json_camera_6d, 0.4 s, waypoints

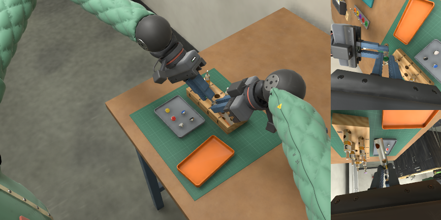R 139 -11 924, -55 16 82, -53 70 -49, 13. L 107 -40 916, 65 70 30, -52 12 85, 15. Camera 869, -11 -63 -77
{"right": {"position": [0.139, -0.011, 0.924], "rotation": [0.647, 0.699, 0.304, -0.526, 0.698, -0.487], "gripper": 0.013}, "left": {"position": [0.107, -0.040, 0.916], "rotation": [-0.554, 0.707, -0.439, -0.521, 0.117, 0.846], "gripper": 0.015}}

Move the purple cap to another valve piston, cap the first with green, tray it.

{"right": {"position": [0.139, -0.011, 0.923], "rotation": [0.648, 0.699, 0.304, -0.524, 0.698, -0.487], "gripper": 0.000}, "left": {"position": [0.107, -0.041, 0.915], "rotation": [-0.748, 0.530, 0.400, 0.117, -0.488, 0.865], "gripper": 0.010}}
